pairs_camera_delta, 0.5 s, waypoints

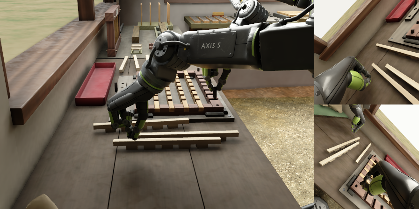R 165 -51 960, 1 93 36, -98 9 -19, 0, tips 15 37 124, 16 56 125, 7 45 63, -10 43 56, -22 42 51. L -59 66 751, 2 93 36, 96 9 -28, 0, tips 14 -38 123, 19 -49 125, 6 -44 68, -10 -41 60, -21 -40 55. Base. Camera 378, -1 -93 -36

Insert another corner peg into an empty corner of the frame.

R: position x=+9 y=+9 z=-1 rotation rx=+0.0 ry=-0.4 rz=-0.4 grip=+1 thumb thumb_x=+1 thumb_y=+10 thumb_z=-3 index index_x=+2 index_y=-10 index_z=-4 middle middle_x=+0 middle_y=+0 middle_z=+0 ring ring_x=+0 ring_y=+0 ring_z=+0 little little_x=+1 little_y=+0 little_z=+0 | L: position x=+0 y=-1 z=+1 rotation rx=-0.2 ry=-0.7 rz=+0.5 thumb thumb_x=+0 thumb_y=-3 thumb_z=-2 index index_x=-1 index_y=-2 index_z=+0 middle middle_x=+0 middle_y=+0 middle_z=+0 ring ring_x=+0 ring_y=+0 ring_z=+0 little little_x=+1 little_y=+0 little_z=+1 | base forward=+0 left=+0 turn_left=+0.0
